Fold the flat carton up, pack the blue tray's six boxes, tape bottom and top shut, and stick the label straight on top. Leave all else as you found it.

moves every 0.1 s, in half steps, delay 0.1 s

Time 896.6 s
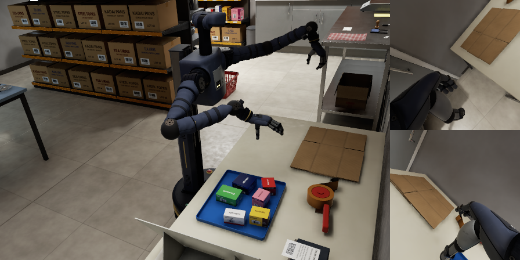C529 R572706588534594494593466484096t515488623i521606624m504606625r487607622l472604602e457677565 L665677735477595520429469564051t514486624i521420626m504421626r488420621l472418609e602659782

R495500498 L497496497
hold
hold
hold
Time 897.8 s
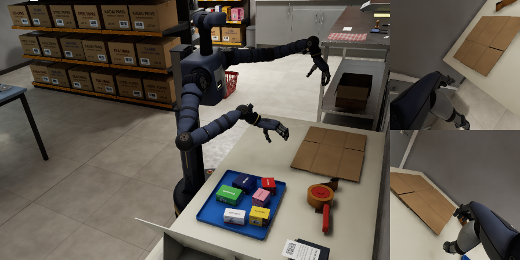C529 R582717593536593490590463475058t515510624i521583626m504584625r488584622l473588609e471701572 L663696706484597516438477575096t515512623i521399626m504394626r487393622l473399604e606670771

R534536517497510499500t500511500i500489500m500489500r500489500l500488500 L489564406492514495500
R534538517497510499500t500508500i500495500m500495500r500495500l500495500 L489564406492514495500l499497498e507528455
R535536519499510496500t500502500i500496500m500496500r500497500l500495500 L492562407492514495500
R535536519499510496500t500498500m500499500r500498500l500497500 L492562407492514495500
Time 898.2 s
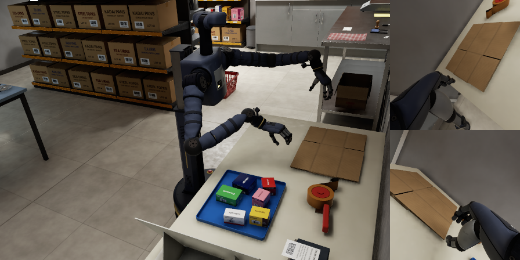C529 R589724596536592487587462470039t515520624i521574626m504574625r488575622l473578609e477709578 L662708688489599513445483582096t515512623i521398626m504394625r487393622l473399604e607675764

R534538517499510498500t500504499i500495499m500497499 L489564406492512495500
R534538517499510498500t500502500i500500499m500499500 L489564406492512495500
R534536517499510496500t500505500i500498500m500498500 L492562407494514494500
R534536517499510496500t500499500i500502500m500500501 L492562407494514494500
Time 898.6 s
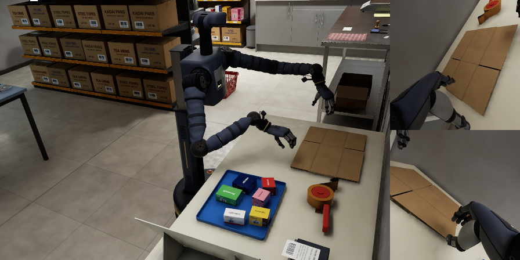C529 R597733600536592484584460463035t515522624i521571625m504572625r488573622l473575609e484718587 L660722667493599508453490588096t515512623i520398626m504394625r487393622l473399604e608682751

R534538517499510498500t500499500 L489562406492514495500
R535538519499510498500i500502500m500501500 L489564406492514495500
R532534518499510496500e529520532 L492558414494512494500
R519520510e519510517 L495536446494508496500
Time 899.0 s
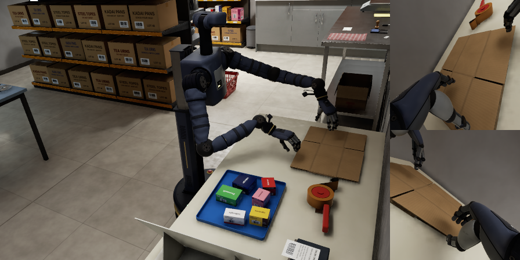C529 R604741603537591480580459457036t515522624i521572625m504572626r488573622l473575609e491725596 L658736646498600504462496593096t515512623i520398626m504394625r487393622l473399604e606687734

hold
hold
R499498503
L500500500
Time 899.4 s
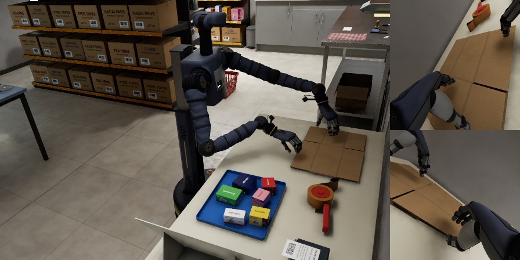C529 R606742604537591479579457456036t515522624i521572625m504572625r488573622l473575609e493726598 L658739642499600502465498594096t515512623i520398626m504394625r487393622l473399604e604689728

hold
hold
L500498500
hold
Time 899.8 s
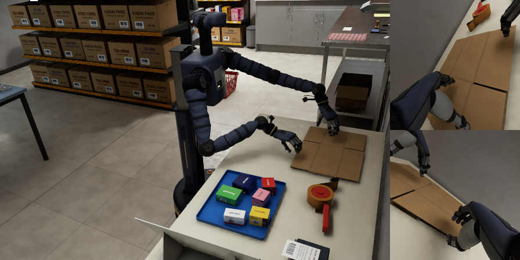C529 R606742604537591480579458456036t515522624i521572625m504572625r488573622l473575609e493726598 L658739642499600502465498593096t515512623i520398626m504394625r487393622l473399604e604689728

hold
hold
R503514497 L500526500
R507526495 L498550501
R509528497 L498556501
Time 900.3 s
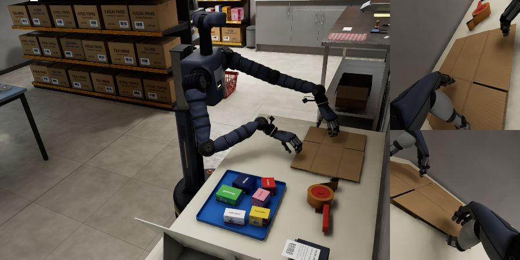C529 R606745604537591479579458456036t515521624i521572625m504572625r488573622l473575609e493726599 L657744642499600502465498594096t515512623i520398626m504394625r487393622l473399604e603691726

R508522497 L500544500
R505516496 L498538501
R504510499 L498530501
R504506499 L499528503m500499501
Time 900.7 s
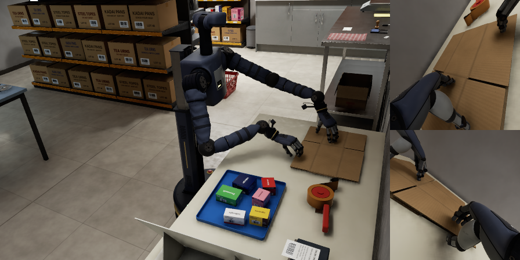C529 R607749603537590479579457456036t515522624i521572625m504572625r488573622l473575609e493727600 L658750642500600500464500593096t515512623i520398626m504395624r487393622l473399604e601694725

R504506499 Li501495498m500498501
L499524503i501494498m500498502
L499524503508500504500i501493498
Li500494498m499497502e501492491
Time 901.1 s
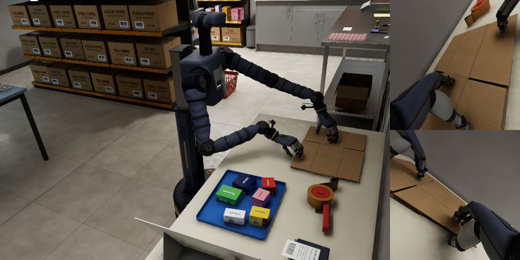C529 R608749603537590479579457456036t515522624i521572625m504572625r488573622l473575609e493727600 L658750641501600498464502593096t515512623i521394624m505396625r487393622l473399604e601694726

Li500499500
R505504496 Lm499496501
R507504495 Li500502501m499495501
hold
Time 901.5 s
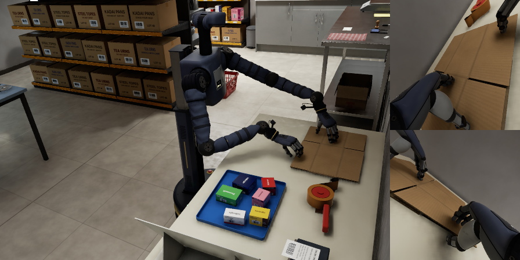C529 R608749603537590479579457456036t515522624i521572625m504572625r488573622l473575609e494727600 L658750641501600498464502593096t515512623i521394624m504396625r487393622l473399604e602693726

Lm499494501
hold
Lm499493501
R505506496
R509510495
R510512492 Lm499492500
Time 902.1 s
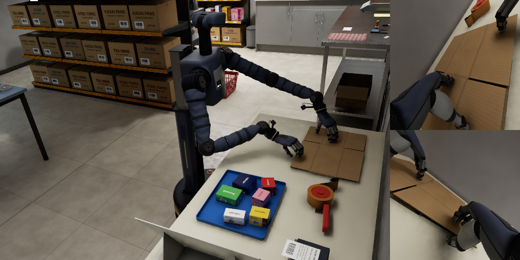C529 R608750603538590479579457456036t515522624i521572625m504572625r488573622l473575609e494727600 L658750642502600498464503593096t515512623i521395624m504396626r487393622l473399604e602693726

R512508491
R512508491498500501500 L498526501m499492499
R514508491497500499500 Lm498491499
R511508494499500496500
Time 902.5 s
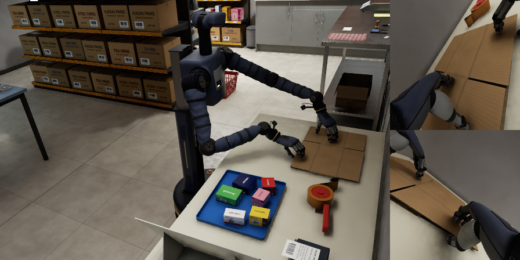C529 R610750602538590479579457457035t515522624i521572625m504572625r488573622l473575609e495727600 L658750642502600498464502593096t515512623i521395624m504393625r487393622l473399604e602694726

R507506495498500494500 Lm499495500
R505506496495500493500t500498501 Lm500498500
R505506496495500493500
R503508497495500493500 Lm500500501
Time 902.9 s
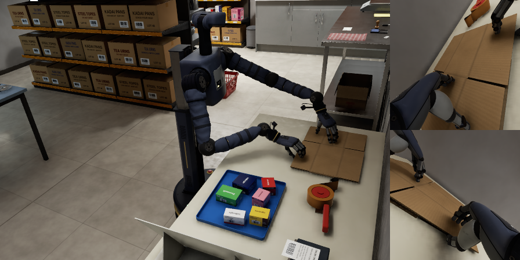C529 R611749602542588477577452458036t515521624i521572625m504572625r488573622l473575609e494727601 L658751642501600498464502593096t515512623i521395624m503389624r487393622l473399604e602694726

R502508495495502493500 Lm500501501
R502508495495502491500 Lm500502502
R503506497494500489500 Lm501503502
R503504497493500488500t500501500
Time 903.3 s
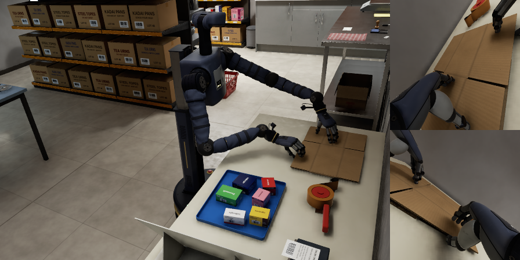C529 R611749602548583473573445460037t515520625i521572625m504572625r488573622l473575609e492729603 L658751641501600498464502593096t515512623i521395624m503389624r487393622l473399604e602694726

R503502497493500488500 Lm501504502
R503500497493500486500t500502499 Lm501505502
R503494497492500484500e488504509 Lm501506502
R502486499489500483500 Lm501506502
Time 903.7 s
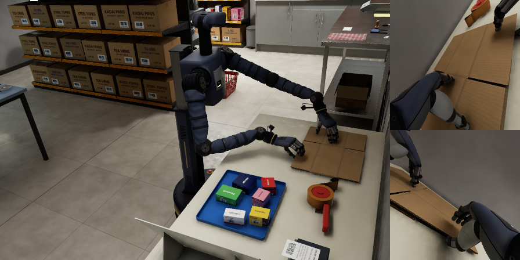C529 R611747601556577469567436463039t515518625i521572625m504572625r488573622l473575609e489730605 L658751641501600498464502593096t515512623i521395624m504390624r487393622l473398604e602693726

R504480499489500481500t501505499 Lm501507502
R504478499488500479500
R505476496487500477500t501507499 Lm501508503
R507476495488500479500t501509499 Lm501509503
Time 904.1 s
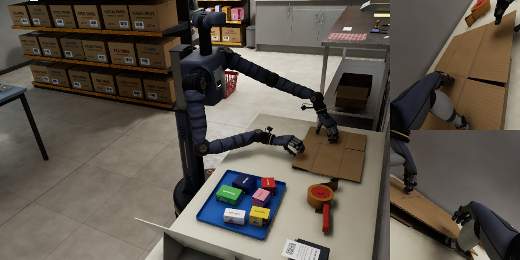C529 R611742601567564463556423469039t515518624i521572625m504572625r488573622l473575609e486732609 L658751641501600498464502593096t515512623i521395624m503390624r487393622l473398604e602693726

R509478497489500481500 Lm502510503
R513482495493500486500t500500501 Lm502511503
R516494490495500493500t500497501 Lm502511503
R519504487499500496500 Lm502512503
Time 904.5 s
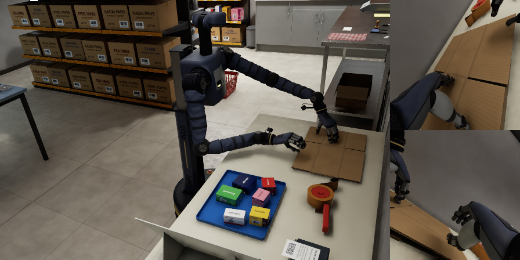C529 R613738600573555459548416474035t515523624i521572625m504572625r488573622l473575609e487732610 L658751641502600498464502593096t515512623i521395624m504390625r487393622l473398604e602693726

R519514489500500500500 Lm502513503
R519518489 Lm502513503
R521518488501500504500 Lm502514503
R518516491503500503500
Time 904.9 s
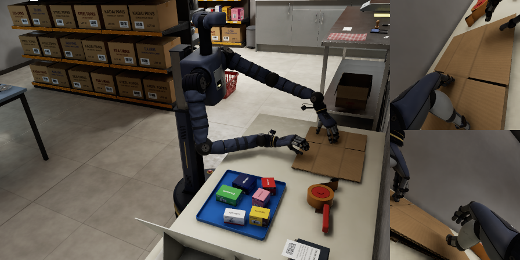C529 R617740598573555459548416474036t515522624i521572625m504572625r488573622l473575609e490732610 L658751641502600498464503593096t515512623i521395624m504390625r487393622l473398604e602693726

Lm502515503
Lm502515503
Lm502516503
Lm502516502
Lm502517502
hold
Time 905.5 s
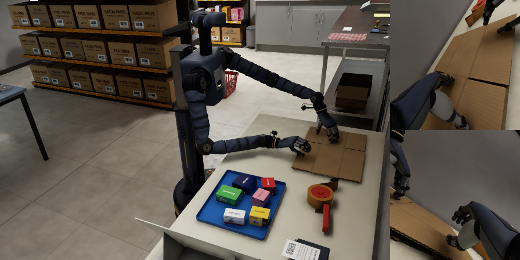C529 R618742597573556460549417473036t515522624i521572625m504572625r488573622l473575609e492732610 L658750640502600498464503593096t515512623i521395624m504392625r487393622l473398603e602693726

Lm502517503
hold
Lm502518503
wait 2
R478498510507500514500e480498492 Lm502519502
R456496518515500529500e465494479
R454500521519498534500e472490470 Lm502519502
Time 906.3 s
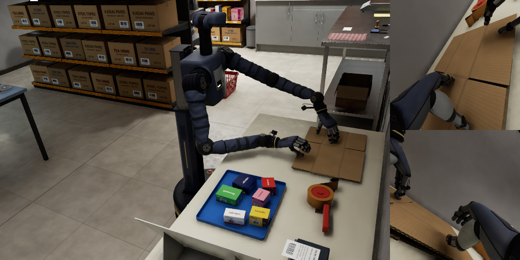C529 R615741598568562462554422470036t515522624i521572625m504572625r488573622l473575609e488731608 L658750640502600498464503593096t515512623i521395624m504393625r487393622l473398603e602693726

R466508517519498536500e490486467
R484522510519498536500e510484469
R501532502519500534500e527486473 Lm501516503
R511536494517500530500 Lm501515503
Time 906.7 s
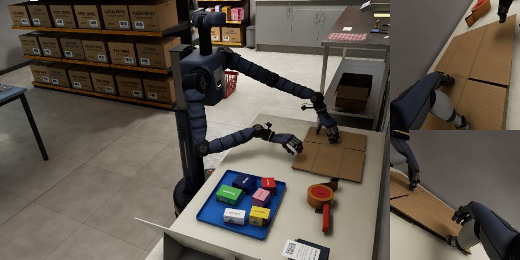C529 R608745602550582473572443461036t515522624i521572625m504572625r488573622l473575609e489728602 L658750640502600498464503593096t515512623i521395624m505396625r487393622l473397603e602693726

R516532492514500527500
R514520493 Lm501514503
R513508495 Lm501513502
R512508493t500498500
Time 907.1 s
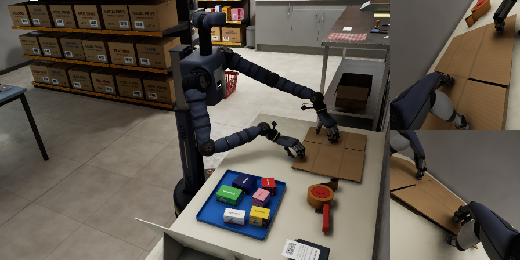C529 R609750601538590479579457457034t515523624i521572625m504572625r488573622l473575609e495727600 L658750641502600498464503593096t515512623i521395624m504396626r487393622l473397603e602693726

R512506493499500498500 Lm501513502
R507506495498500494500
R503506497497500492500t500497501 Lm501512502
R503506497495500491500
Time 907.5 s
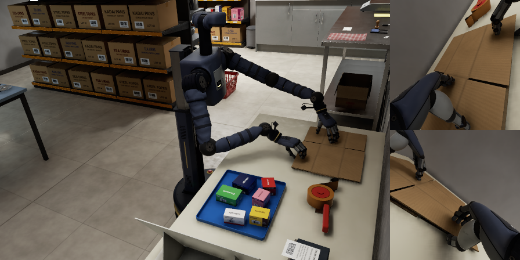C529 R611750600540589479579455458035t515522624i521572625m504572625r488573622l473575609e494727601 L658750641502600498464503593096t515512623i521395624m504395626r487393622l473397603e602693726

R503506497495500491500 Lm501511502
R504506499495500491500
R504508499495500491500
Lm501511502
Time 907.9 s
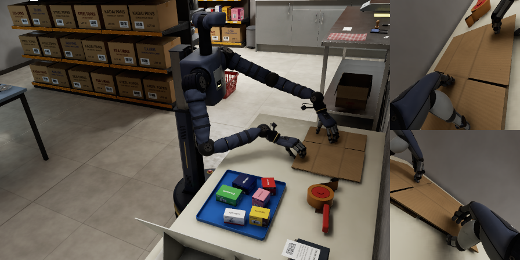C529 R611749600545586476576449460037t515521625i521572625m504572625r488573622l473575609e493728602 L658750641502600498464503593096t515512623i521395624m504395626r487393622l472397603e602693726

Rt500499500 Lm501510502
R505508496
Lm501510501
R505508496499502498500
R505508496499502496500
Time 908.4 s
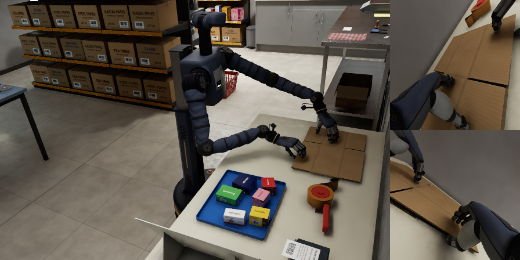C529 R611749600546585475575447460037t515521624i521572625m504572625r488573622l473575609e492728602 L658750641502600498464502593096t515512623i521395624m504394625r487393622l472397603e602693726

R506508494
R508508493496500495500 Lm501510502
R508506493496500495500
R507508495495500493500t500501500
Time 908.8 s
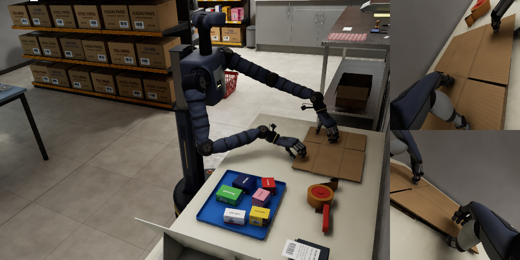C529 R612749600548584474574445461038t515519624i521572625m504572625r488573622l473575609e492729603 L658750641502600498464502593096t515512623i521395624m504394625r487393622l472397603e602693726

R507506495495500491500t501502500 Lm501510503
R505506496495500491500t501504500
R505504496495500491500
R505502496494502489500t501505500
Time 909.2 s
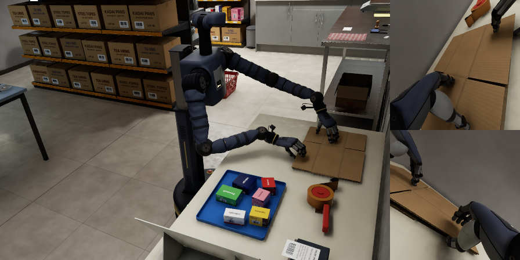C529 R612748600553580471571440463039t515518625i521572625m504572625r488573622l473575609e490730605 L658750641502600498464502593096t515512623i521395624m504394625r487393622l472397603e602693726

R507500495494500489500
R505498496497500491500t501506500
R505496496497500491500t501507500
R506496498t501508499
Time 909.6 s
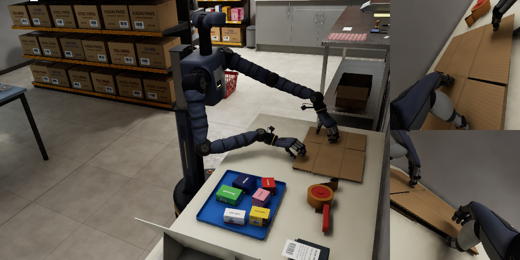C529 R612747600558576469567435464040t515518625i521572625m504572625r488573622l473575609e489731607 L658750641502600498464502593096t515512623i521395624m504394625r487393622l472397603e602693726

Rt501509499 Lm501509502
hold
Rt502509499
R506498498499500496500
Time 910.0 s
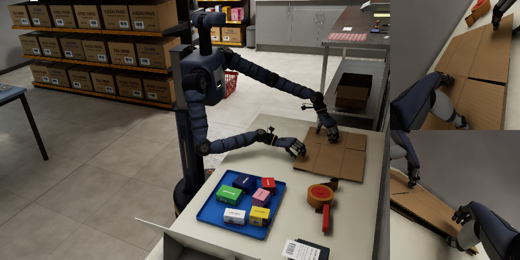C529 R612747599558575469566434464038t514519625i521572625m504572625r488573622l473575609e489731607 L658750641502600498464502593096t515512623i521395624m504393625r487393622l472397603e602693726

R506492498494500489500e496502506
R506484498489500483500t502509499
R506482500488500479500
R508480499490500478500t503509498
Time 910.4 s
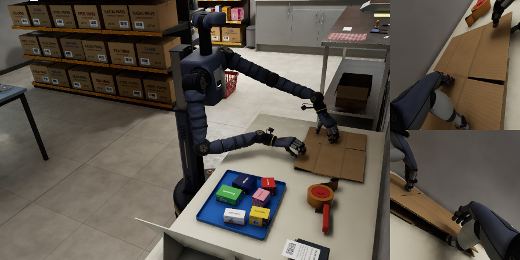C529 R612744599565567464559426468037t514520625i521572625m504572625r488573622l473575609e487732610 L658750641502600498464502593096t515512623i521395624m503393625r487393622l472397603e602693726

R510480498491500482500 Lm502511503
R512478498491500482500
R514478497492498484500
R518480496493498488500t505510499 Lm503512502
